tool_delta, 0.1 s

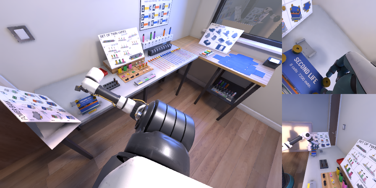R -327 546 487, 0 100 0, -82 0 57, 15, tips 14 26 124, 16 67 126, 7 44 67, -9 40 59, -21 41 53. Base. Head -69 47. Camera 647, 2 74 67, 100 -3 0

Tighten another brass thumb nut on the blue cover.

R500500497500500500501t501499500i499501500m500500506r499500504l500499503 B500500500
